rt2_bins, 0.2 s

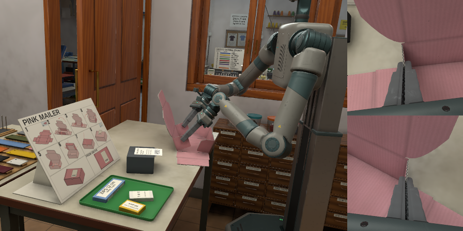R 566 -149 68, 56 39 -73, 40 -90 -17, 2. L 563 101 69, 64 3 -77, 3 -100 -1, 2. Base. Camera 565 1509 535, 4 -97 -24, -100 -5 6

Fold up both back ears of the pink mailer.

0 129 129 129 127 134 125 255 130 136 128 110 133 92 255 128 128 128
